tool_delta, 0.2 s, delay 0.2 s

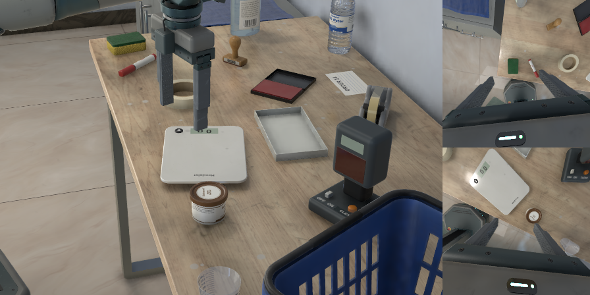R -65 609 1145, -1 100 1, 58 1 -81, 100. L -221 507 1849, 0 100 0, 58 0 -82, 128. Camera 796, 0 51 86, 100 0 0

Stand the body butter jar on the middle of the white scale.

R503574576498500500500 L500500500
